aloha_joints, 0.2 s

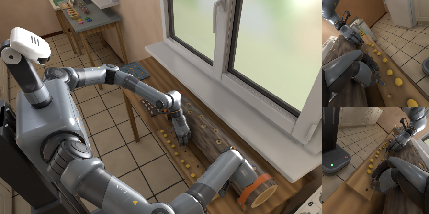R joints 41 67 -50 85 114 -73 -84, 531 -305 912, -1 0 -100, -13 99 0, 13, tips 16 32 124, 25 61 125, 6 62 125, -13 40 67. L joints 57 38 -69 95 86 -52 -34, 519 -41 912, 0 0 -100, 4 100 0, 13, tips 16 -32 123, 25 -62 124, 6 -61 124, -13 -40 67. Torso joints 739. Base. Camera 197 -682 1802, 26 69 -67, 90 -43 -10
[0.987, 0.656, -1.197, 1.657, 1.503, -0.908, -0.594, 0.13, 0.016, -0.032, 0.123, 0.025, -0.062, 0.124, 0.006, -0.061, 0.124, -0.013, -0.040, 0.067, 0.711, 1.169, -0.866, 1.478, 1.991, -1.267, -1.460, 0.14, 0.016, 0.032, 0.124, 0.025, 0.061, 0.125, 0.006, 0.062, 0.125, -0.013, 0.040, 0.067, 0.739, 0.000, 0.000, 0.000]

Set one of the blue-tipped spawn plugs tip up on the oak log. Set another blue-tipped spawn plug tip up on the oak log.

[0.985, 0.637, -1.203, 1.636, 1.497, -0.901, -0.600, 0.14, 0.017, -0.033, 0.123, 0.025, -0.062, 0.124, 0.006, -0.061, 0.124, -0.013, -0.040, 0.067, 0.705, 1.159, -0.870, 1.488, 1.978, -1.251, -1.461, 0.13, 0.016, 0.033, 0.124, 0.025, 0.061, 0.125, 0.006, 0.062, 0.125, -0.013, 0.040, 0.066, 0.739, 0.000, 0.000, 0.000]
